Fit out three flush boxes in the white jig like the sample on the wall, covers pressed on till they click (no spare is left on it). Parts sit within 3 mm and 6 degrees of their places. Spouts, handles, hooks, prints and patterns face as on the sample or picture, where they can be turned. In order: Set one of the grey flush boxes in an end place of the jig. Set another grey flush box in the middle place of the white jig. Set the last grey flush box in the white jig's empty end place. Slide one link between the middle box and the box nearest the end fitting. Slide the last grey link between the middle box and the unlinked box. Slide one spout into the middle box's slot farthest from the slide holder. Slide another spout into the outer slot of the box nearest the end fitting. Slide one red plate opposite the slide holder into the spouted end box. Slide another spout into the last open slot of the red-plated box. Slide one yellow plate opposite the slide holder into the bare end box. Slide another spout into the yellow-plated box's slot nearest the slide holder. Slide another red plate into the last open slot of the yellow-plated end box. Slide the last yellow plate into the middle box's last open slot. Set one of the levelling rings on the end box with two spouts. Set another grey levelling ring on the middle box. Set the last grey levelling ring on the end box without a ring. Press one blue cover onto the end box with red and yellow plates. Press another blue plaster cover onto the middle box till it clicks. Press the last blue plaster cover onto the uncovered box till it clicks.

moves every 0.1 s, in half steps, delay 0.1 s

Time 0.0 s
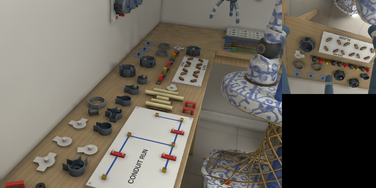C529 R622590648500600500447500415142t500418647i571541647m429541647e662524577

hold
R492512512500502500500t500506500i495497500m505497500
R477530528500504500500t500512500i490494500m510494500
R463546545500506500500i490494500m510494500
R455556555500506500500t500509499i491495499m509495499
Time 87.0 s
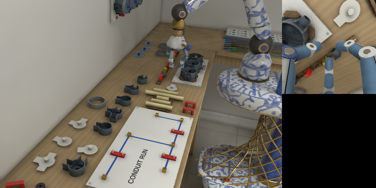C529 R546634581501600500402501481031t500476646i520511646m480512646e614533597

R439516495500418502500
R454530496500438502500
R473538500500464502500
R490526500
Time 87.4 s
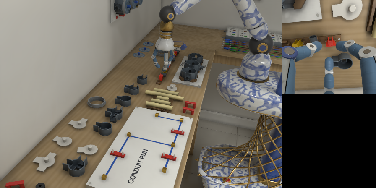C529 R535640580500600500425500433031t500476646i520511646m480512646e604540600

R498510500500496500500
hold
hold
R500526500t500502500i498499500m502499500
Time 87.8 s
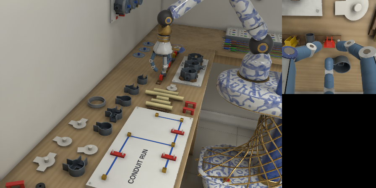C529 R534641580500600500427500432031t500476646i520511646m480512646e603540600

R502550502500502502500t500505500i496498500m504498500
R500542502
Rt500505500i496498500m504498500
Rt500505500i496498500m504498500
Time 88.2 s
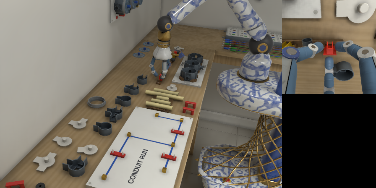C529 R534648580500600500426500433023t500481646i517510646m483510646e601542600

Ri496498500m504498500
Rt500505500i496498500m504497500
Rt500505500i496498500m504497500
Rt500505500i500499500m504497500
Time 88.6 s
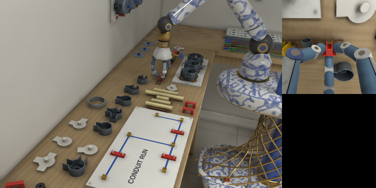C529 R534648580499600500426500433013t500486647i513508647m487507647e601542600

Rt500499500m504498500
Ri501500499m505498500
Rm505497500
R500496500m503498500
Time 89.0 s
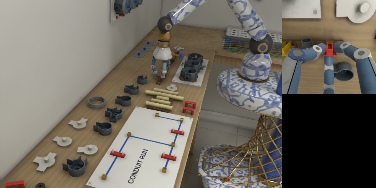C529 R534648580499600500426500433012t500485647i514508647m491505647e601542600

R502472500t500506497i493496497m505497496
R502444500t500510496i489494495m508495494
R509428502t500509496
R521430504500500498500t500509496i489494495m510494494
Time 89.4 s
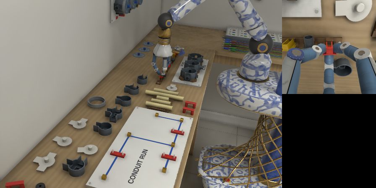C529 R535640580499600500426499433007t500487646i512508646m493504646e605539600

R549448508499500496500t500510495i488492493m512493492
R577470514499502496500t500512495i486491492m514492491
R594486518499502496500t500513493i484490490m515491489
R598496517499502494500t500514493i482489489m517490488
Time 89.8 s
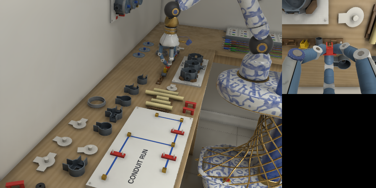C529 R549631583501600499426500433006t500488646i512508646m493504646e619531599

R600500517498502492500t500515492i482488488m518490487
R598502517
R600506517499500494500
R594512516499500494500
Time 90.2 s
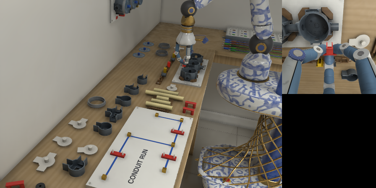C529 R570631587504600499425502434006t500488646i512508646m494504646e636525596

R570522513499502494500
R545530509
R523524503
hold
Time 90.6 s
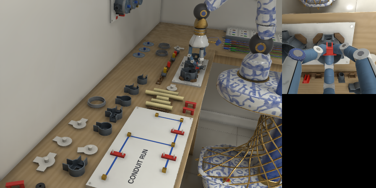C529 R580636589506600498424503435006t500488646i512508646m494504646e641524595

hold
hold
R498504502497498497500
R498510502494496493500
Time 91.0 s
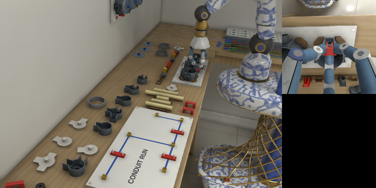C529 R581637589508600497425504434006t500488646i512508646m494504646e641524595

R498516502i481488488m517490488
R498516500
R500516500
R500516500
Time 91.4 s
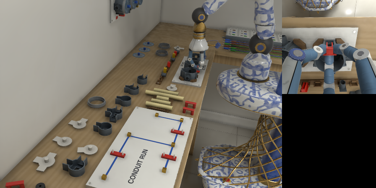C529 R580640589509599496426504433006t500488646i512508646m494504645e637525597

R500514500
R500508500
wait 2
Rt500508496i490494494m509495495
R500504500t500501500i499500500m501500500
Rt500499500i501500500m499500500
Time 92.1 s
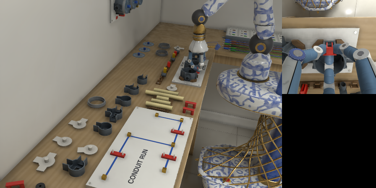C529 R580641589509599496426504433006t500488646i512508646m494504646e636525597

Rt500498500i501501500m499501500
R500504500t500498500i501501500m498501500
R500500500t500497500i502501500m498501500
R500490500t500497499i503502499m497502499
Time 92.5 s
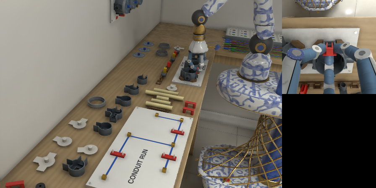C529 R580641589509599496426504433012t500485647i514509646m491505646e636525597

R500480500
R500474500t500499500i501500500m495503500
R500474500t500499501
R500482500i499499501m496502501
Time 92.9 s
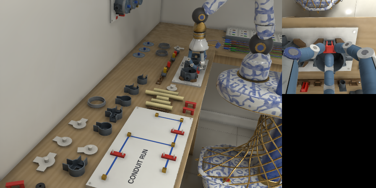C529 R580637589509599496426504433018t500483646i516510646m488507645e639525596

Ri499499501
hold
hold
R498500502503500503500t500505500i496497500m503498501
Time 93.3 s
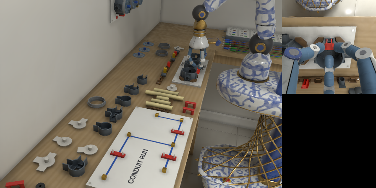C529 R580636589509599496426504433019t500482647i515509647m485509646e639525596

R498500502504498509500
R498500500505498511500t500505500i496497500m504498500
R498498500505498511500t500505500i495497500m505497500
R498500500504498507500t500505500i495497500m505497500
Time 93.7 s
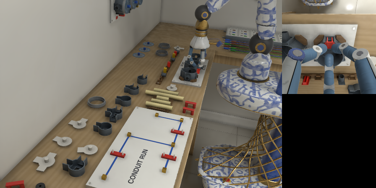C529 R580636589501600499427501432007t500489647i510506647m490506647e643524594

Rt500505500i495497500
Rt500506500i495497500m505497500
Rt500501499i498499499m502499499
R500512500t500506497i492495496m508495496
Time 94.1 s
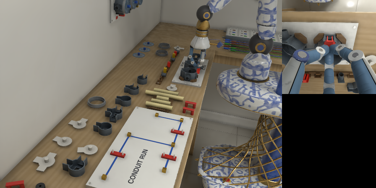C529 R580636589501600500427500432000t500493648i507504648m493505648e644524594

R500524500t500505497i493496496m507496496
R500530500
R500534500t500510495i488493493m513493492
R500534500t500516491i481489487m520489486
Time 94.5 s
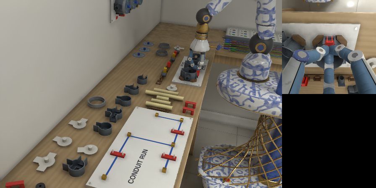C529 R579641589501600500427500432000t500493646i506504646m494504647e640525595

R500532500t500517490i479488485m522487484
R500526500
hold
hold
hold
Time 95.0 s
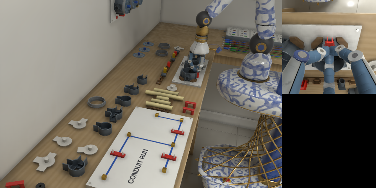C529 R579642589501600500427500432000t500495645i505504645m494504647e638525596

R500510502t500513493i483489488m518489487
R500496502t500501497i496496495m506496494
R500486502t500488501i510504500m492504499
R500480500t500484501i514508501m487508500
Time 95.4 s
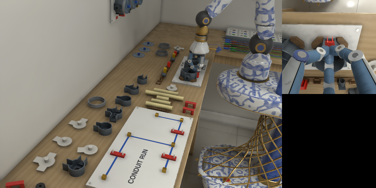C529 R579641589501600500427501432000t500491645i507504645m493504645e640525595

R500484500
hold
Rm496502501
hold
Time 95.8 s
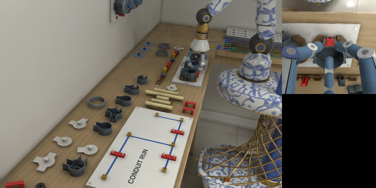C529 R579639589501600500427500432028t500478647i519511647m482511646e641524595

R496496499
R476482501
R453470502
R425474504500502502500
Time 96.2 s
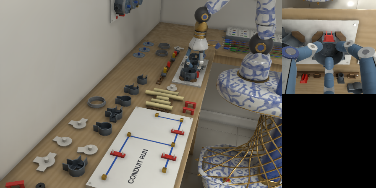C529 R573635589501600500427500432029t500478647i519512647m481511647e639525596

R405486505
R395496505
R392500503
R397506504
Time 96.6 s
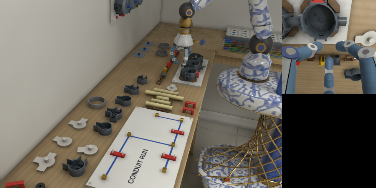C529 R554634590501600500426501433029t500478647i519512647m481511647e622530601

R402516503500502502500
R429532503
R457540501
R482528500
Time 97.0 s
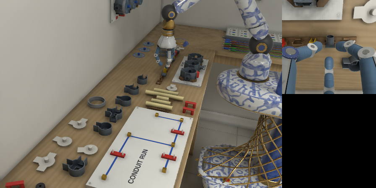C529 R538640590501600500425501433029t500478647i519512647m481511647e608538603

R496510499
hold
hold
R498522502500498502500t500503500i497498500m503498500
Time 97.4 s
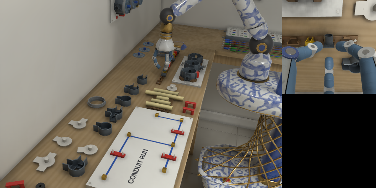C529 R537641590500600500426500433028t500478647i519512647m481511647e607538603

R498542502t500505500i495497500m505497500
R500532502500498502500t500505500
R502512502t500505500i495497500m505497500
Rt500505500i495497500m505497500
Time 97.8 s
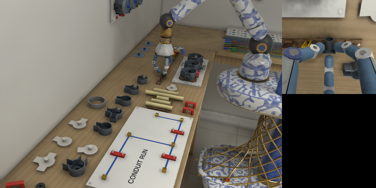C529 R538647590499600500426499432016t500484647i514508647m486508647e605540603

Rt500505500i495497500m505497500
Rt500505500i495497500m505497500
Rt500505500i495497500m505497500
Rt500505500i499499500m505497500
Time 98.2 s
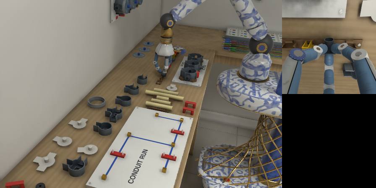C529 R537647590499600500426499432007t500489647i510506648m490505647e605539603

Rt500506500i499499499m501499499
Rt500504498i493496496m507496496
Rt500509494i484491490m514492490
R500496500t500515489i477487484m522487484
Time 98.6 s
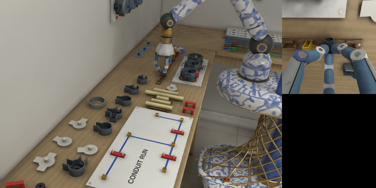C529 R538647590499600500426499432004t500491647i510506647m492505647e605539603

R498470500t500517489i476486483m522487483
R498440502500502500500t500515491i478487484m523488483
R504426501500516500500t500513492i481489486
R510432500500536500500
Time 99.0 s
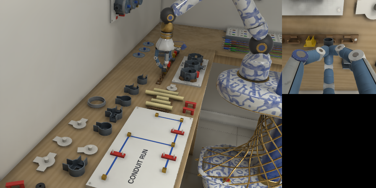C529 R538635590499600500421499438000t500493645i506503645m492504647e610536603

R517454502498562502500
R521478504498584502500
R524494505498596500500
R526498505498598500500
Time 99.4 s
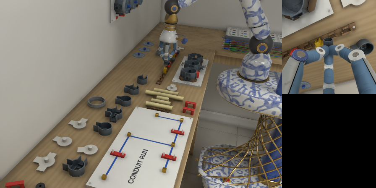C529 R542631591498600500400498495000t500493645i506502645m492504647e616532599

R526500505498600500500
R526500505498598500500
R528500504496598501500
R526498505497598503500
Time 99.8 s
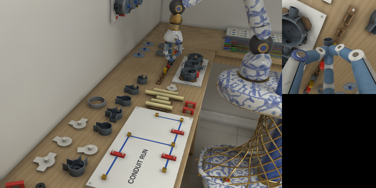C529 R548630592497600499421498562000t500493645i506502645m492504647e621530596

R526500505497598503500
R525500503496598501500
R526500505496600501500t500513493m524489483
R528500504496598501500
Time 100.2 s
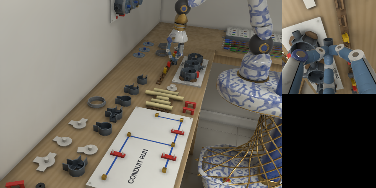C529 R553631593495600499481500598000t500493645i506502645m492504647e626528595

R526500505496600501500t500514491
R526500505494600501500
R526502505494598501500
R525506503494592501500
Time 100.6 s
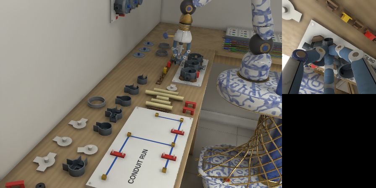C529 R558631594494600499542504590000t500493645i506502645m492505647e632526594

R519516502496576501500
R515526503498558500500t500514492
R509520502498532500500
hold
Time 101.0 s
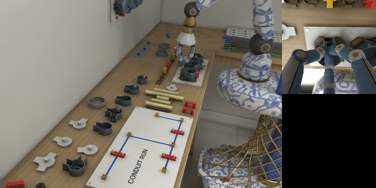C529 R561635595493600499576506564000t500493645i506502645m492504647e633526593

hold
R500500500500500500500
hold
R498504500499502496500
R496508501500504492500
R496512501
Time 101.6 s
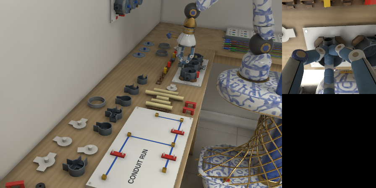C529 R561636595495600499578505563000t500493645i506502645m492504647e631527593

R500516500499500496500
R502518500
R504524499
Rm521488485
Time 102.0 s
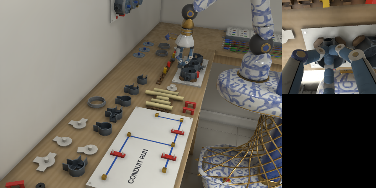C529 R560637595496600499578504562000t500494645i506502645m493504646e629527593

hold
hold
R504514499
R504506499
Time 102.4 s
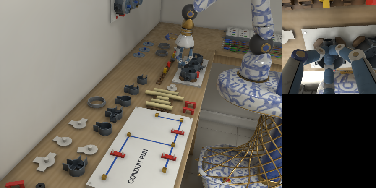C529 R561637595496600499578504563000t500493645i506502645m493504646e629527593

R502496500
R502490500
R500490500
R500494500
